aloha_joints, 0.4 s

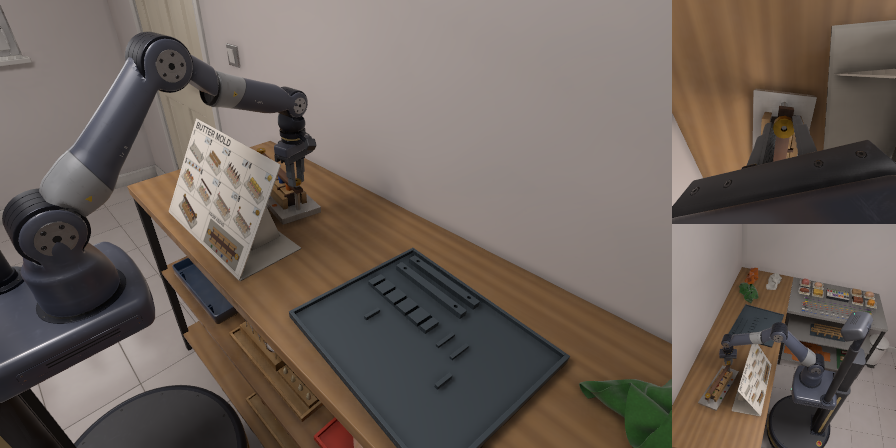R joints -3 54 56 0 70 -100, 642 33 122, 0 0 -100, -97 -22 0, 27. Torso joints 575. Base. Camera 70 -781 649, 55 61 -57, 74 -67 0
[-0.056, 0.938, 0.982, -0.002, 1.218, -1.740, 0.25, 0.575, 0.000, 0.000, 0.000]

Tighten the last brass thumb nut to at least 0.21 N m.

[-0.054, 0.935, 0.986, 0.004, 1.215, -0.846, 0.17, 0.575, 0.000, 0.000, 0.000]
